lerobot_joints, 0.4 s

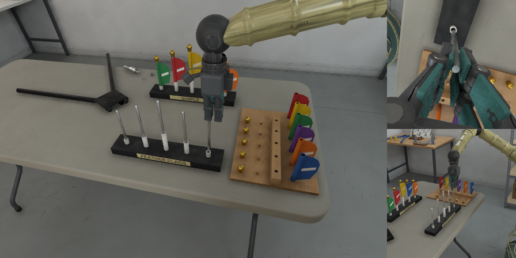R joints 129 38 55 106 117 75 6, 714 -157 957, 0 0 -100, 75 -66 0, 9. Torso joints 496. Camera 235 129 1394, 68 -31 -66, -45 -89 -5
{"j1.pos": 128.7, "j2.pos": 38.3, "j3.pos": 55.4, "j4.pos": 105.7, "j5.pos": 116.9, "j6.pos": 75.3, "j7.pos": 6.1, "grip.pos": 8, "t1.pos": 496.1}

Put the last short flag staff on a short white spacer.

{"j1.pos": 127.4, "j2.pos": 37.9, "j3.pos": 54.7, "j4.pos": 106.1, "j5.pos": 115.8, "j6.pos": 73.7, "j7.pos": 6.7, "grip.pos": 0, "t1.pos": 496.1}
